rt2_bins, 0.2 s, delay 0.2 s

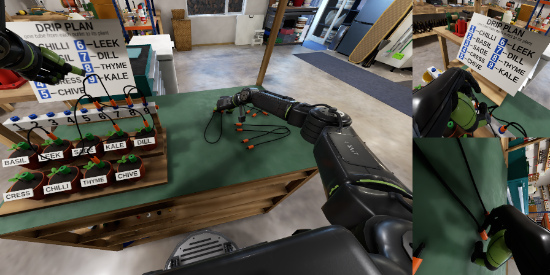R 704 -246 0, 50 -20 -84, 37 93 0, 14, tips 17 26 106, 17 67 107, 6 43 74, -10 41 66, -21 39 59. L 563 254 324, 57 -40 -72, -57 -82 0, 11, tips 17 -29 106, 17 -65 107, 6 -44 74, -10 -40 66, -22 -39 60. Base. Camera 100 -16 491, 65 -14 -74, -21 -98 0

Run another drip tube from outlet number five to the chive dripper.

0 128 128 127 128 128 128 238 128 131 128 128 125 128 128 128 128 128 128 128 128 128 128 128 128 128 128 128 128 225 128 128 128 128 128 128 128 128 128 128 128 128 128 128 128 128 128 128
